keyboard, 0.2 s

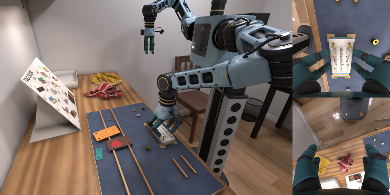R 19 146 1015, 0 100 0, 8 0 -100, 112, tips 19 -66 131, 19 66 131, -19 66 131, -19 -66 131. L 82 397 506, -2 100 1, -91 -1 -42, 47, tips 19 32 116, 19 -31 116, -19 -31 116, -19 33 118. Base. Camera 440, 1 43 90, 100 -2 0

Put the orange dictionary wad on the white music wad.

L> a14 r12 w1 e5 index 0 -1 1 middle 0 -2 0
